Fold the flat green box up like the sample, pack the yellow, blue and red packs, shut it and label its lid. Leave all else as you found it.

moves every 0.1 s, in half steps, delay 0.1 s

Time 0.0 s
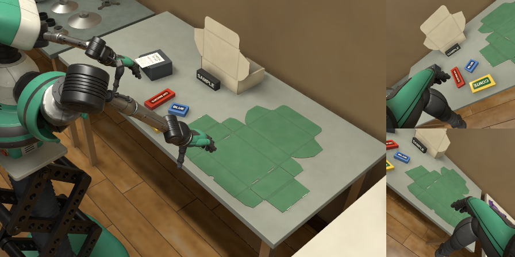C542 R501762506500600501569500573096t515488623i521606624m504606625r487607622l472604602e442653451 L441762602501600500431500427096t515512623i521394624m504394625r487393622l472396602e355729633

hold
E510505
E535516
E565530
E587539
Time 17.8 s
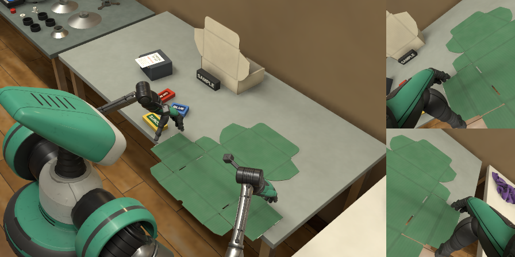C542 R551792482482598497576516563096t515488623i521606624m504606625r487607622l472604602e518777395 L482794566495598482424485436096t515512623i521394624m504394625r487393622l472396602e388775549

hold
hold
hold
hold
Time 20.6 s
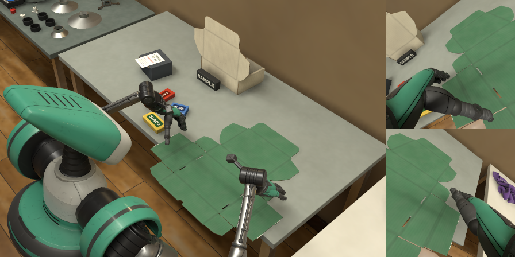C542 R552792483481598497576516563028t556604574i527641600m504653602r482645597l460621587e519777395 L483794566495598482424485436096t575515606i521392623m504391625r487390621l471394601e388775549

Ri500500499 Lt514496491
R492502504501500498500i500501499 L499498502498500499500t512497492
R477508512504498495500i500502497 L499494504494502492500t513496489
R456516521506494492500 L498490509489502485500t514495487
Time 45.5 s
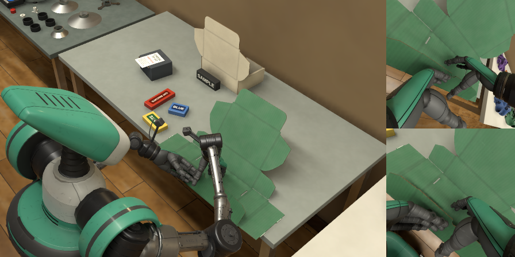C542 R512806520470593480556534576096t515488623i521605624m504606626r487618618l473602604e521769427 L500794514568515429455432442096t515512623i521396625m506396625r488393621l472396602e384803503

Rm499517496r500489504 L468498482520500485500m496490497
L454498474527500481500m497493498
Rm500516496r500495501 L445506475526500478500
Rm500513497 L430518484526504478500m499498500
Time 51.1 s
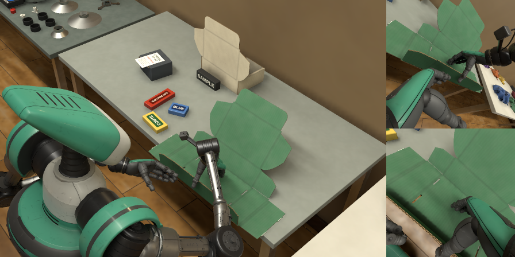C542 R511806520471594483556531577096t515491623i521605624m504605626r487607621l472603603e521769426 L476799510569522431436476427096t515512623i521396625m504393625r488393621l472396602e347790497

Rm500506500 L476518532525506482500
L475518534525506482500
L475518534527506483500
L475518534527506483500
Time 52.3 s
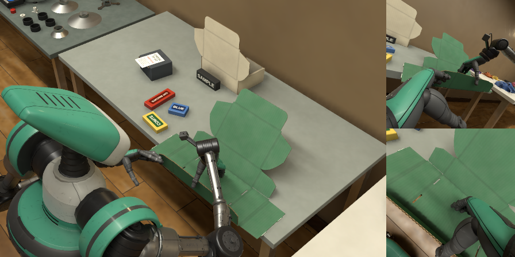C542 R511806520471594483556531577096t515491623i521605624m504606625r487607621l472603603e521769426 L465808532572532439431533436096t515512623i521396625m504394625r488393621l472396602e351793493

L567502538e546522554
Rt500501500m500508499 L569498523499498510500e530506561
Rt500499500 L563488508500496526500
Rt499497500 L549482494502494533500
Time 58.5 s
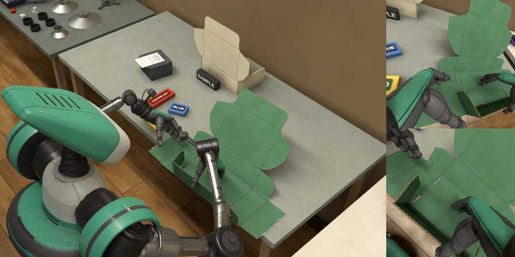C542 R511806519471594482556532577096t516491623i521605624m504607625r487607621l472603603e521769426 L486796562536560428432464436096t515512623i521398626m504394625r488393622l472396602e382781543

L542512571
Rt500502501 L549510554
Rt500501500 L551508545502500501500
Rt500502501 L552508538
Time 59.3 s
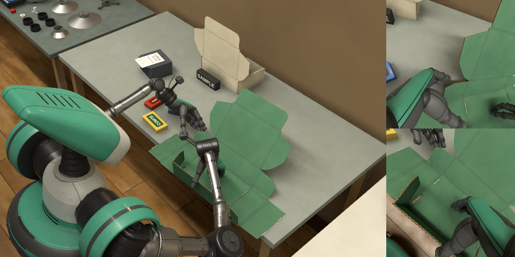C542 R511806519471594482556532577096t516491623i521605624m504606625r487607621l472603603e521769426 L507798572532557424435456439096t515512623i521398625m504394625r488393622l472396602e405776546

L458500457496500505500
Rt499502501m500511498 L455502454496500505500i499497499
Rt499502500 L455504442i499497499
Rt499501500 L459502430i499497499
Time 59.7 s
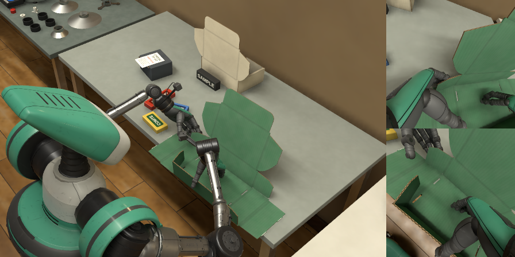C542 R511806520471594482556532577096t516491623i521605624m504606625r487607621l472603603e521769426 L498798562532557424436454438096t515512623i521395624m504393625r488393622l472396602e393781544

L476500426
Rt499501500m500511499 L496496429501502498500
L521494440503502497500i500505502m500501500
L544494453502502494500i501505502
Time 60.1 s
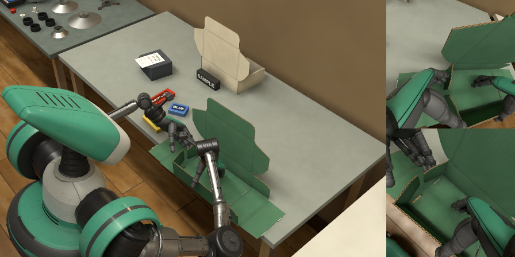C542 R511806520471594482556532577096t516491623i521605624m504606625r487607621l472603603e521769426 L494797548532558425436455438096t515512623i520390622m504393625r488393622l472396602e386784541

L570496472502502494500
L586500488503500497500i501503501
Rt499501500 L547498500
L488498508501500498500
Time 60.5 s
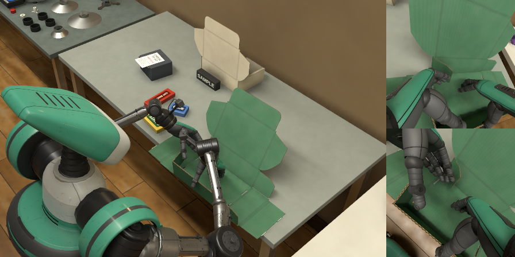C542 R511806520471594483556532577096t516491623i521605624m504606625r487607621l472603603e521769426 L509796541534558426434459437096t515512623i521396625m504394625r488393622l472396602e398785539

L442496520502498494500
L421492526502498488500
Rm500512498 L410488529501496483500i500498499
Rm500512498 L406490528502494476500
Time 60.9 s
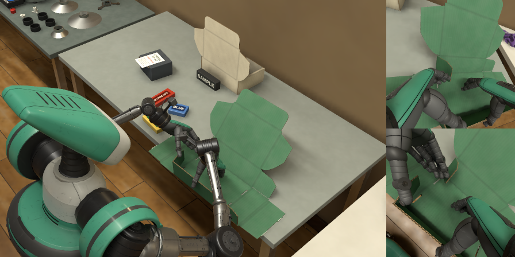C542 R511806520471594483556532577096t515491623i521605624m504606625r487607621l472603603e521769426 L496794545538557428433464436096t515512623i521396625m504394625r488393622l472396602e380785538

L405500520502490470500
L411510510500486469500
L417526496499480470500i500501501
L421540486497478469500
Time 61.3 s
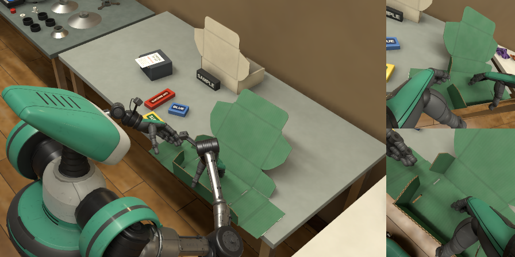C542 R511806520471594483556532577096t515491623i521605624m504606625r487607621l472603603e521769426 L476794548556548433432480429096t515512623i521395624m504394625r488393622l472396602e356786523

L423548480497476469500i500499500
L424550479496476471500i500499500
L429548480496478473500
L436544480498478475500
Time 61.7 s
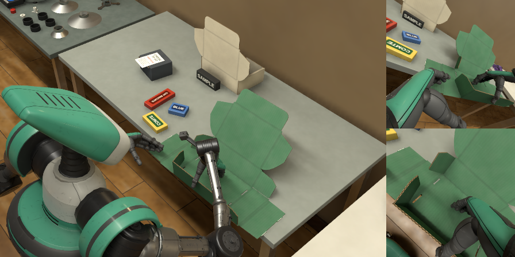C542 R511806519471594483556532577096t515492623i521605624m504606625r487607621l472603603e521769426 L460803543576533444443493418096t515512623i521394624m504394625r488393622l472396602e345788492

L450536485498482480500
L465526489499488486500
L481514495499496492500e506498468
Rt500501501 L496506499e498498496
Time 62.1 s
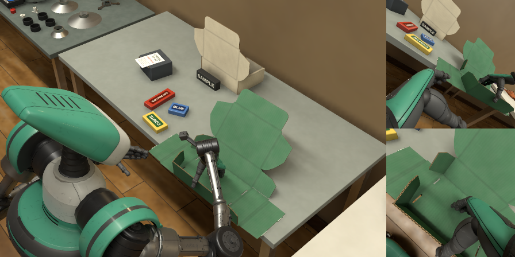C542 R511806519471594483556532577096t515492623i521605624m504607625r487607621l472603603e521770426 L449809540586521454453500412096t515512623i521394624m504394625r488393622l472396602e347788475

Le497498503
hold
hold
hold
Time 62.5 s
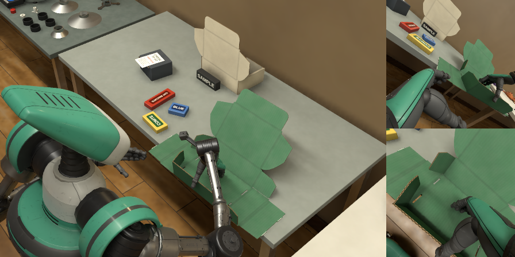C542 R511806519471594482556532577096t516491623i521605624m504607625r487607621l472603603e521769426 L449809540586521453452500412096t515512623i521394624m504394625r488393622l472396602e346788475

Rm500511498
Rt500502500
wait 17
Rt499501501
hold
hold
Rt499502500
hold
hold
hold
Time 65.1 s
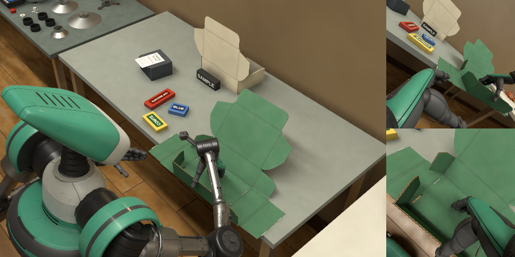C542 R511806519471594482556532577096t515491623i521605624m504607625r487607621l472603603e521769426 L449809540586521453452500412096t515512623i521394624m504394625r488393622l472396602e346788475

Rm500510498
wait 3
Rt500501500
hold
L506514502498498499500e503504500
L513536503497494495500e510508501
L519550503495490493500e517514498
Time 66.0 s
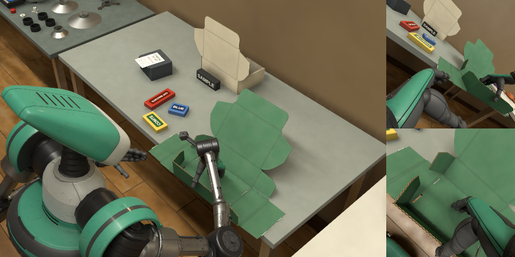C542 R511806519471594482556532577096t516491623i521605624m504607625r487607621l472603603e521769426 L450813540587519455454500411096t515512623i521394624m504394625r488393622l472396602e347789476

L519554503496490492500e526518493
L532542511497492495500
L558518527
Rm500510499 L557488532499504502500
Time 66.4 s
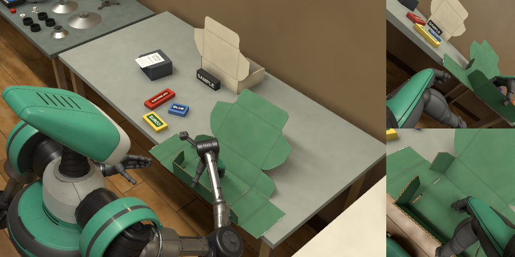C542 R511806519471594482556532577096t516491623i521605624m504607625r487607621l472603603e521770426 L458820543590514459459500409096t515512623i521394624m504394625r488393622l472396602e354794478

L527452520500510503500
L505428509503512505500
L499420507503516505500
L510432501504520501500
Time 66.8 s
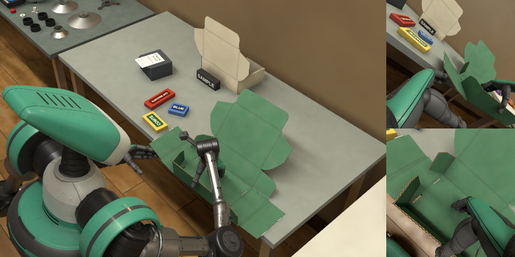C542 R511806519471594482556532577096t516491623i521605624m504607625r487607621l472603603e521770426 L461807546586517451451500413096t515512623i520394624m504394625r488393622l472396602e348791491

L530456486509522495500i501500500
Rt499502501 L543478489514520493500
Rm501509500 L545494509512520495500
L542500527511520496500
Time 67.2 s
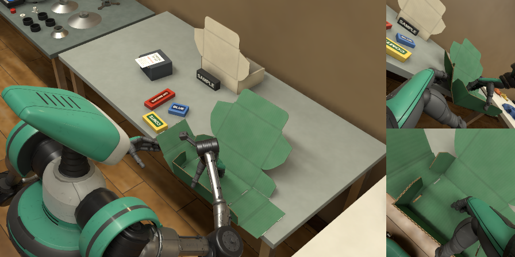C542 R511806519471594483556531577096t516490623i521605624m504608625r487607621l472603603e521770426 L468801544578518440438508422096t515512623i521394624m504394625r488393622l472396602e352793500

Rt499502500 L541502532511518496500
Rm501508499 L546500536508516499500i501500500
Rt499502500 L555496543503514503500e551500573
L561496548499512504500
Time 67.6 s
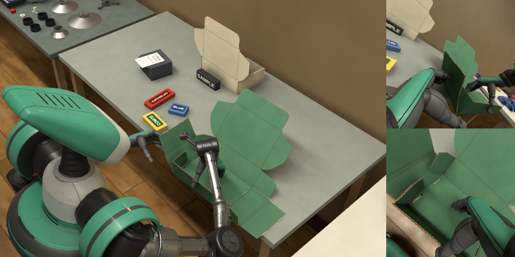C542 R511806520471594483556531577096t516491623i521605624m504607626r487607621l472603603e521770426 L478800552570521431429513431096t515512623i521395624m504394625r488393622l472396602e364795514

L561496551498510506500i501500500
Rt499502501 L558496546498508509500i501501500
L554496542497502510500
L549496538493496512500i501501500
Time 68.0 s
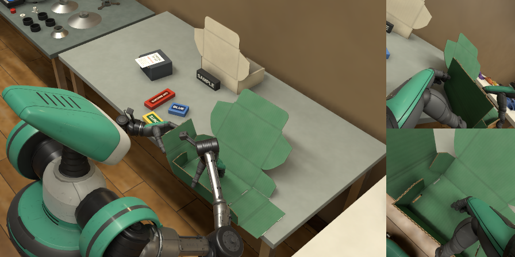C542 R511806520471594483556531577096t515490623i521605624m504607626r487607621l472603603e521770426 L490799562565522427424507435096t515512623i521396624m504394625r488393622l472396602e377793527

Rt499502500m500508498 L549496535493496512500i501501501
L550496537493496512500i501502501
L549498538491496511500i500501500
Rm500507499 L549498538491496511500t501498501i499498499
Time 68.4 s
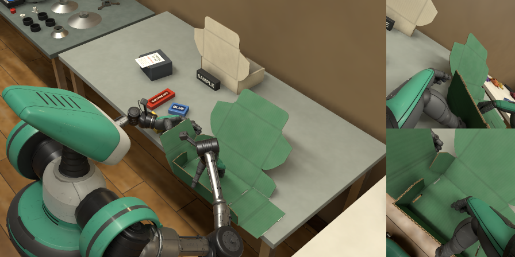C542 R511806520471594483556532577096t515491623i521605624m504607625r487607621l472603603e521770426 L500798569565523427426497433096t514514622i522398625m504394625r488393622l472396602e387790534

L550496537493494512500i499496499
L548494524490496515500t502497501
L543488505485498518500
Rm500507500 L539486488485502518500t503497501
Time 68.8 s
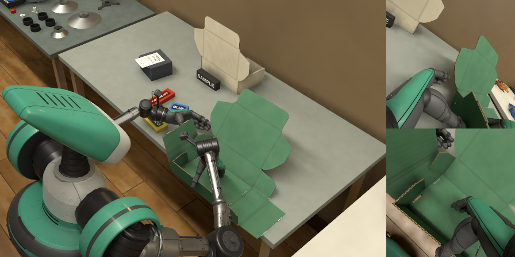C542 R511806520471594482556532577096t515491623i521605624m504607625r487607621l472603603e521770426 L510796574563523426428483433096t514513622i521394624m504394625r488393622l472396602e396785540

L536486475487506518500t503497501
L534488468493516512500
L530490470497526503500t503498501
Rm500506500 L512494471500522500500t503499500
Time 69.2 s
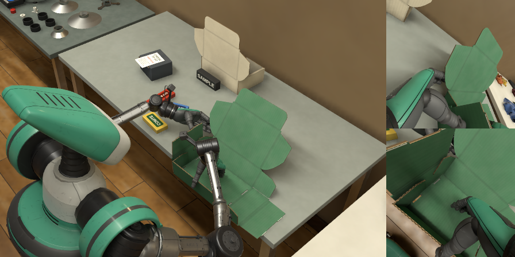C542 R511806520471594483556531577096t515491623i521605624m504607625r487607621l472603603e521770426 L516794568552523418422473443096t515511623i521394624m504394625r488393622l472396602e405780542

L486498467501510498500
L467502465e449516496
L461502465500500500500
L464502465
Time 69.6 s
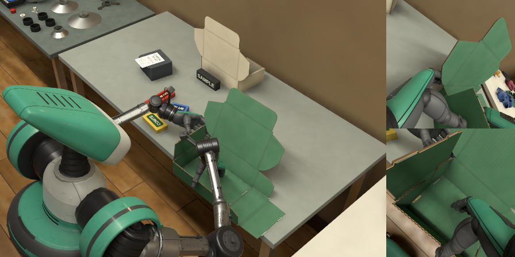C542 R511806520471594483556531577096t515491623i521605624m504607625r487607621l472603603e521769426 L510793560549523416420474446096t517510623i521394624m504394625r488393622l472396602e397783542

L464502465t500499500
Rm501507499 L472502471t499497501
hold
Lt499498500
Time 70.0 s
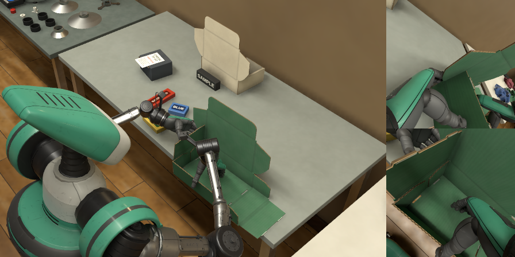C542 R511806520471594483556532577096t515491623i521605624m504606625r487607621l472603603e521769426 L504793555549523416420474446096t517508624i521394624m504392625r488391621l472396602e388785540

L501502498t499500499
Lr499504501
Rm500508500 Lt499499500m500502501
Lt499502501r499505502
Rt500502501m499509500 Lt499504501m500503501
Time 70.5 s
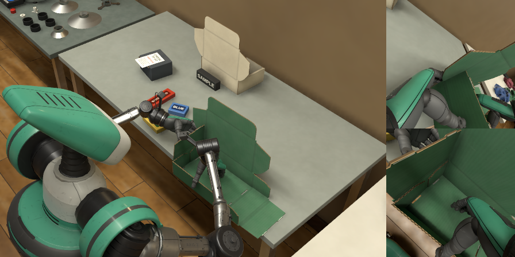C542 R511806520471594483556532577096t515491623i521605624m505605625r487607621l472603603e521769426 L504793555549523416420474446096t516508623i521394624m504392625r488391621l472396602e388785540

Rm499509499 Lt500504500r500505502
Lr500506502
Rt500502500 Li500502501
Lm500504501r499507502
